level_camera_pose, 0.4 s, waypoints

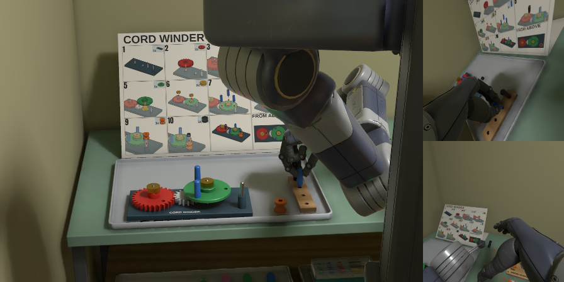R 362 410 1308, -65 72 26, -1 -35 94, 96, tips 15 -12 123, 21 106 124, 4 106 125, -13 107 122, -28 104 102. L 181 641 1325, -4 100 2, 91 4 -40, 2, tips 15 -38 124, 24 -53 125, 6 -57 125, -10 -41 58, -21 -40 53. Base. Camera 1499, 0 40 92, 100 1 0
R591602577435572526499465594096t500500500i500500500m500500500r500500500l500500500 L545660581496600502591504460002t500500500i500500500m500500500r500500500l500500500 B500500500

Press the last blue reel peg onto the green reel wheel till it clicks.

L537652578496600502586505449000t502488495i498506497m500507497r500499498l500499498
